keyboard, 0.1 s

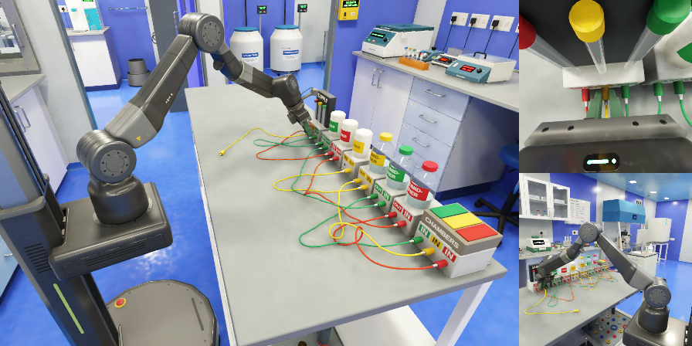R 192 509 1127, 45 88 13, 26 0 -96, 13. Base. Camera 547, -1 53 85, 100 2 0

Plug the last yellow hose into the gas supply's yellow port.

> z14
